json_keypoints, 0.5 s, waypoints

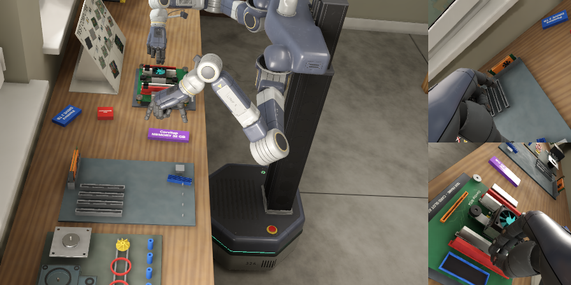R 463 -171 90, 0 0 -100, -1 100 0, 0, tips 15 43 123, 24 52 125, 6 50 124, -10 42 60, -21 40 54. L 431 396 251, 1 1 -100, -100 0 -1, 72, tips 15 13 123, 15 -106 123, 6 -43 74, -10 -40 66, -21 -39 59. Base. Camera 446 1673 1293, -10 -74 -66, -99 4 11
{"right": {"points": [463.7, -171.0, 210.2, 463.5, -180.6, 90.2, 463.4, -160.6, 90.2], "thumb": [15.4, 43.0, 123.3], "index": [23.7, 51.6, 125.3], "middle": [6.1, 50.3, 124.3], "ring": [-10.1, 41.6, 60.4], "little": [-21.2, 40.4, 54.4]}, "left": {"points": [430.5, 395.3, 371.0, 385.1, 395.9, 250.8, 477.2, 396.1, 251.3], "thumb": [15.1, 12.6, 122.8], "index": [15.5, -105.6, 123.4], "middle": [6.2, -43.4, 74.0], "ring": [-9.7, -40.3, 65.6], "little": [-21.4, -38.8, 59.3]}, "base": [0.0, 0.0, 0.000]}

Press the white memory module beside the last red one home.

{"right": {"points": [433.4, -153.1, 222.0, 433.2, -162.8, 102.0, 433.0, -142.8, 102.0], "thumb": [15.1, 46.1, 122.5], "index": [23.2, 49.8, 124.6], "middle": [6.2, 50.1, 124.3], "ring": [-10.2, 41.5, 60.5], "little": [-20.8, 40.5, 54.3]}, "left": {"points": [430.6, 395.3, 370.9, 385.2, 395.8, 250.7, 477.4, 396.0, 251.2], "thumb": [15.5, 12.4, 123.0], "index": [15.4, -106.1, 123.5], "middle": [6.3, -43.4, 74.1], "ring": [-9.7, -40.3, 65.7], "little": [-20.9, -38.9, 58.5]}, "base": [0.0, 0.1, 0.000]}
